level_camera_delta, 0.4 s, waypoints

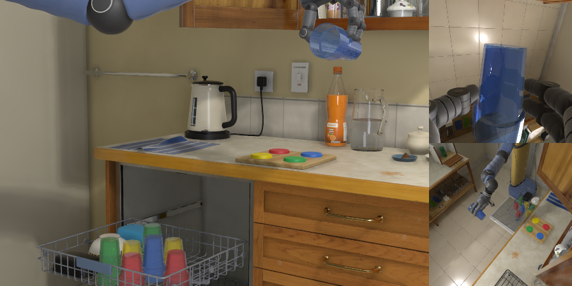R 281 -21 1566, 23 86 -45, 75 -46 -49, 58, tips 0 -40 176, 15 40 178, -15 41 178. Base. Camera 694, 0 14 99, 100 -1 0

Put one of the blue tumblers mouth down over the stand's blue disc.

R513562627542515480485t500510498i500491499m500491498
